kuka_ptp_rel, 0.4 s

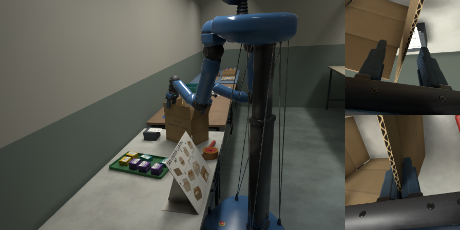R joints -42 -8 123 -14 -100 -51, 370 -21 264, 34 -1 -94, -94 2 -34, 7. L joints -13 16 102 1 -96 15, 583 95 308, 36 -9 -93, -1 99 -11, 50. Torso joints 831. Base. Camera -817 1428 850, 69 -66 -30, -71 -71 -7

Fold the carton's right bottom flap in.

R: PTP_REL {A1 0.07, A2 0.02, A3 0.00, A4 0.04, A5 0.00, A6 -0.06}
R: GRIP(0.0)
L: PTP_REL {A1 -0.72, A2 5.05, A3 1.59, A4 0.17, A5 -7.86, A6 -6.23}
L: GRIP(50.9)
